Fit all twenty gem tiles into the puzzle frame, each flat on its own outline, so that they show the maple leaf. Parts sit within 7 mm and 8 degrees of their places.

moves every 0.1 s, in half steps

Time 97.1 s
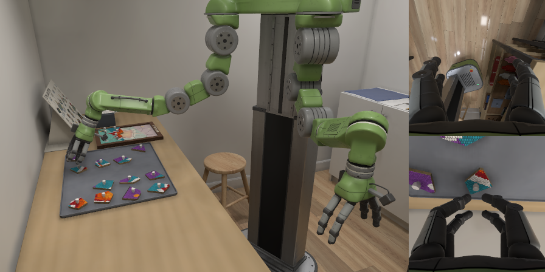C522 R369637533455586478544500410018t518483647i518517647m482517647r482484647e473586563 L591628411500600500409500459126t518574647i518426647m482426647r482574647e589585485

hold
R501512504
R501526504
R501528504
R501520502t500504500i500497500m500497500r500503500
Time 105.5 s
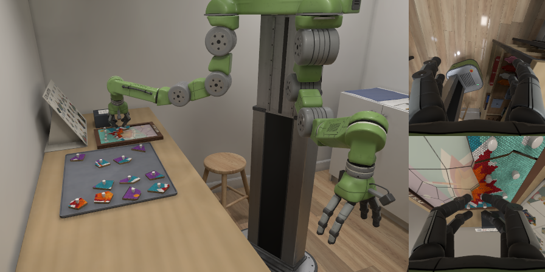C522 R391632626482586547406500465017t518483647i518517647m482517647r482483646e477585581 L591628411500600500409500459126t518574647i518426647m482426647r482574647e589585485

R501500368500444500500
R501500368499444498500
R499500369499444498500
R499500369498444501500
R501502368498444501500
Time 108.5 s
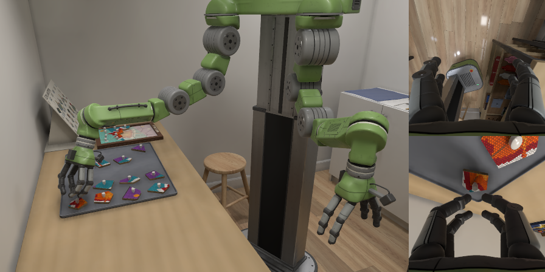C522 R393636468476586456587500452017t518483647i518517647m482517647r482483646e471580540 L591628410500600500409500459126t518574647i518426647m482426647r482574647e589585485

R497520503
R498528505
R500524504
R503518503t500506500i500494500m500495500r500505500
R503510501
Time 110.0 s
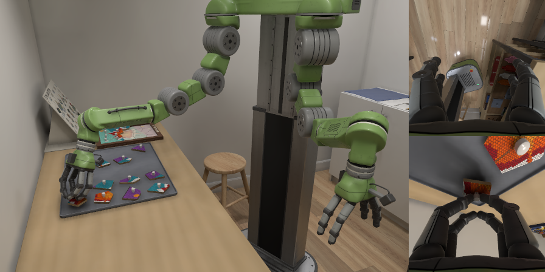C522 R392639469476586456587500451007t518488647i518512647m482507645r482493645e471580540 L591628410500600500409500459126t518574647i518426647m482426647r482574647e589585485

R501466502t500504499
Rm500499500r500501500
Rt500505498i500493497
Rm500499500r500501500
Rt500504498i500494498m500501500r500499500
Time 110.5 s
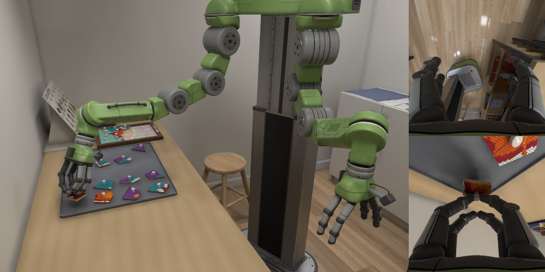C522 R392635469476586456587500451008t518488647i518512647m482507645r482492645e471579540 L591628410500600500409500459126t518574647i518426647m482426647r482574647e589585485

Rt500503499i500495499
Rr500499501
Rt500504498i500494497r500501500
Rt500505498i500493497m500499500
Rt500504498i500494497
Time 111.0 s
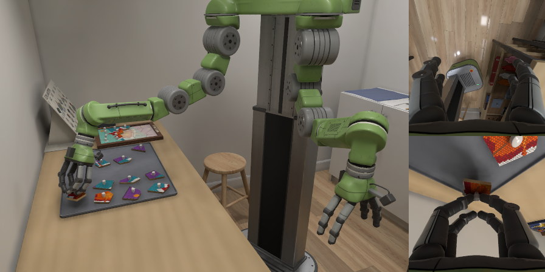C522 R392634469476586456587500451008t518488647i518512647m482508645r482492645e471579540 L591628410500600500409500459126t518574647i518426647m482426647r482574647e589585485

Rt500505498i500493497
Rm500498499r500501499
R502496506t500506498i500492497r500502499
R502486521500508500500m500498499
R501478539500516500500
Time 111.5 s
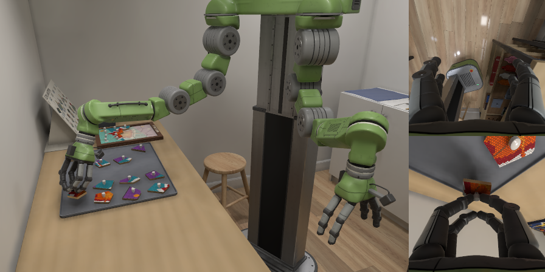C522 R392633471474586457586500448007t518488647i518512647m482507645r482493645e472580541 L591628410500600500409500459126t518574647i518426647m482426647r482574647e589585485

R501478562500524500500
R503484581500530500500e533528539 Le499498498
R502490601500536500500e540532544
R501494614500540500500e541528548
R500496623502544499500e543524547
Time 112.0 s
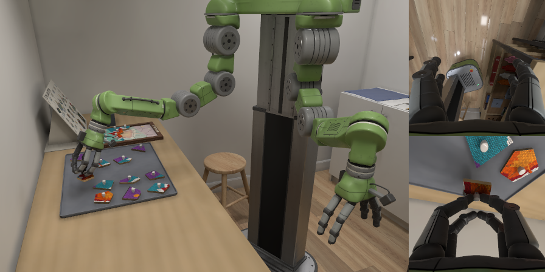C522 R392630496462586466566500425007t518488647i518512647m482507645r482493645e482586552 L591628411500600500409500459126t518574647i518426647m482426647r482574647e589584485

R501500625502546499500
R502500627500546500500
R502500627500546500500
R502500627502546499500
R502500627502546499500t500505498i500493498m500499500r500501500
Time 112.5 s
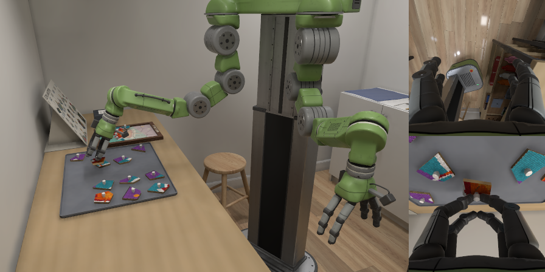C522 R392630528453587484531500405007t518488647i518512647m482507645r482493645e492591563 L591628411500600500409500459126t518574647i518426647m482426647r482574647e589584485

R503500624500544500500
R503500624500544500500
R503500626502546499500
R503500626502546499500i500494498m500501500r500500499
R503500624502544499500t500504499r500499500
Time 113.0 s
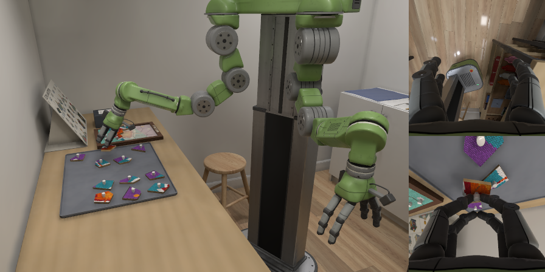C522 R393630562451587504491499400008t518488647i518512647m482508645r482493645e498592569 L591628411500600500409500459126t518574647i518426647m482426647r482574647e589584485

R503500624500544500500i500495498
R503498624501546502500i500494497
R505500625503546501500t500504498i500494498
R505498625502546499500i500495498
R505498625502546499500
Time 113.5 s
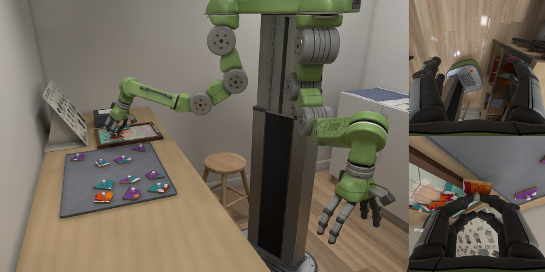C522 R394630591455587521456499410008t518488647i518512647m482508645r482492645e497591574 L591628411500600500409500459126t518574647i518426647m482426647r482574647e589584485

R505498625502546499500i500494498m500499500r500501500
R505500623500544500500t500505498i500492497m500498499r500502499
R505500623500544500500t500506498m500497499
R506502623503544501500r500502499
R506504616503542501500i500492497
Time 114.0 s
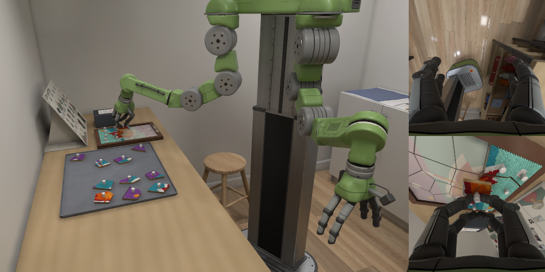C522 R395630627469587539422499438007t518489647i518512647m482507644r482493644e489589581 L591628411500600500409500459126t518574647i518426647m482426647r482574647e589584485

R505508608500540500500
R504512591500534500500
R505520571502528499500t500505498i500493497m500499500r500501500
R503528540502518499500t500504498m500500501
R502528514501508502500i500494498r500500501
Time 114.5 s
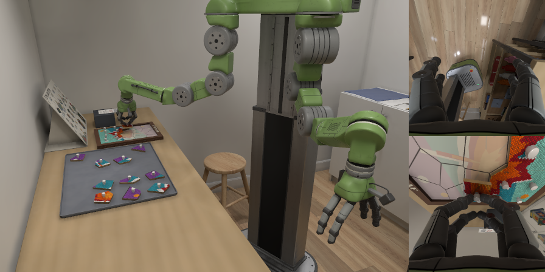C522 R396636646480587545409500459008t518488647i518512647m482507645r482493645e480586588 L590628411500600500409500459126t518574647i518426647m482426647r482574647e589584485

R503518503501502502500
Rm500500499
R502498499t500504499
Rt500503499i500495498m500501500r500499500
hold
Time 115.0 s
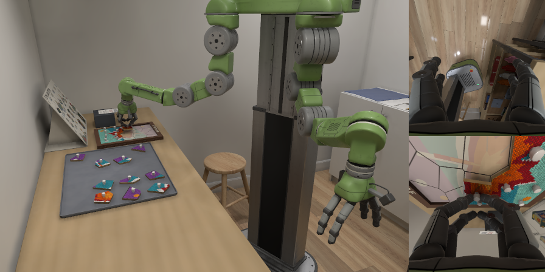C522 R396637646479587546409500459008t518488647i518512647m482508645r482492646e480587588 L591628411500600500409500459126t518574647i518426647m482426647r482574647e589584485

hold
R502500499500502500500
R502504499
R502506499499502498500t500504498i500494498r500501499
R502508499
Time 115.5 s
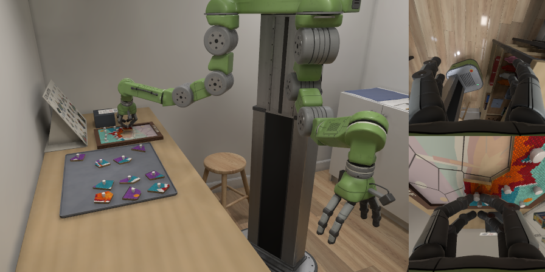C522 R396638646481587546408500461008t518488647i518512647m482508645r482492645e480587588 L590628411500600500409500459126t518574647i518426647m482426647r482574647e589584485

R502508499m500499499
R503510501t500505498i500492497m500498499r500502499
R501506502t500506498m500497499
R498504501
R498502501
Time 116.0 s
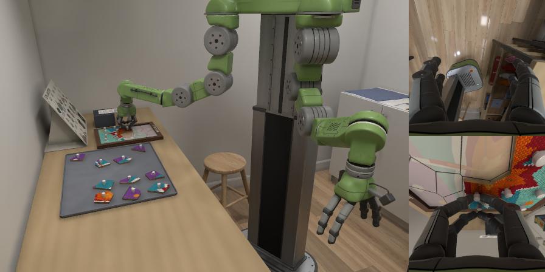C522 R396641646481587546408500461007t518489647i518512647m482507645r482493644e479587588 L590628411500600500409500459126t518574647i518426647m482426647r482574647e589584485

Rt500504499i500494498
R503500501t500501500i500498500m500499500r500501500
R503500501t500499500i500501500m500501500r500499500
Ri500501500m500502500r500498500
R502500499t500498500i500502500m500503500r500498500
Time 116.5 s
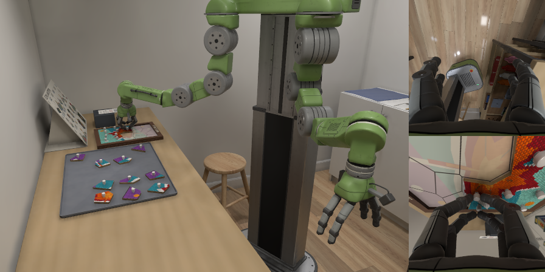C522 R395641646481587546408500461011t518487647i518514647m482508645r482492645e479587588 L590628411500600500409500459126t518574647i518426647m482426647r482574647e589584485

Rt500498500i500502500m500503500r500497500
Rt500496499i500504499m500504500r500496500
Rr500497500
R503498501t500498500m500503500
R503488501i500501500m500503501r500497501
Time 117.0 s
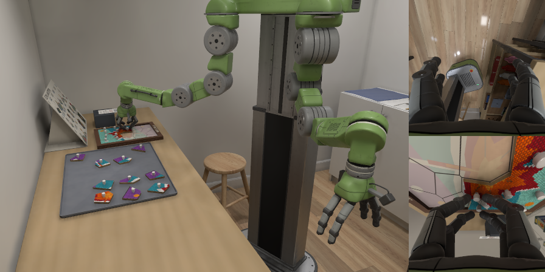C522 R396641646481587546408500461019t518483646i518518646m482513645r482488645e479587588 L590628411500600500409500459126t518574647i518426647m482426647r482574647e589584485

R503470501m500504501r500496501
R504460483500498500500
R505462455501494502500r500497501
R510472423500492500500i500499500m500502501
R512482400500490500500r500499501
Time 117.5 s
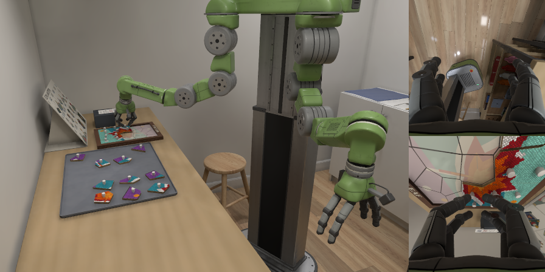C522 R397633634478587545410500457018t518483647i518517646m482516646r482484646e483587584 L590628411500600500409500459126t518574647i518426647m482426647r482574647e589584485

R512488385500488500500
R513494378500488500500
R514498376500488500500
R514500374499488498500
R514500374499488498500
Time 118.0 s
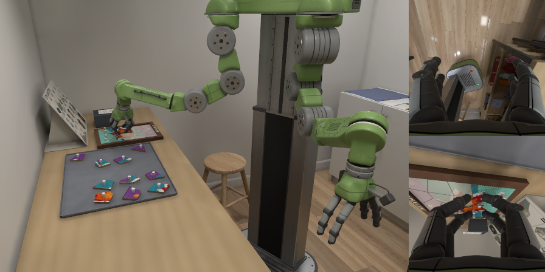C522 R400632602474586543415501447018t518483647i518517646m482517647r482483647e492589574 L591628411500600500409500459126t518574647i518426647m482426647r482574647e589584485

R514500374498488501500
R514500374498486501500e515506472
R514502374497486499500
R512500374499488498500
R512500374499488498500
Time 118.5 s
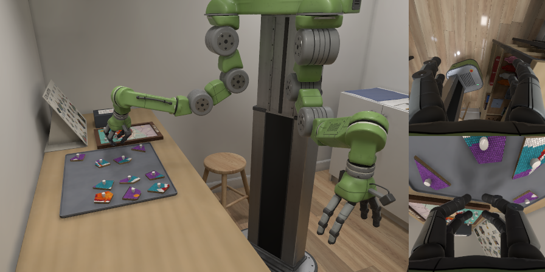C522 R403632569469586540422501438018t518483647i518517646m482517647r482483647e495589567 L591628411500600500409500459126t518574647i518426647m482426647r482574647e589584485

R512500374498488501500
R512500374498486501500
R514500374497486499500
R514498374497486499500
R513498376498488501500
